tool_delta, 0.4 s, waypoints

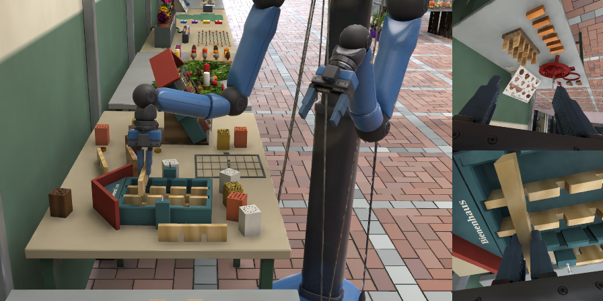R -230 668 1531, 0 97 -26, 100 0 1, 13. L 228 391 1242, -43 71 -56, 79 0 -61, 72. Base. Camera 797, 1 36 93, 100 -2 0

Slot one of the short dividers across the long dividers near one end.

R503502517500500500487 L500499500500500500500 B500500500
